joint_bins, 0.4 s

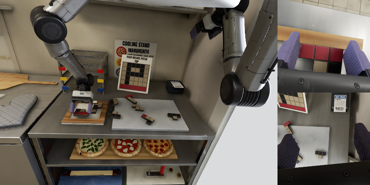R joints 11 2 -36 135 -158 94 -11, 364 36 471, 39 63 -67, 87 -49 5, 94. L joints -50 18 10 80 54 -79 16, -143 336 60, -47 -55 -69, -77 64 1, 75. Torso joints 726. Base. Camera -369 -271 516, 64 60 -47, 72 -69 9

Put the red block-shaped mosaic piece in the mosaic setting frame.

128 128 128 128 128 128 128 255 131 128 127 122 130 129 124 173 128 128 128 128
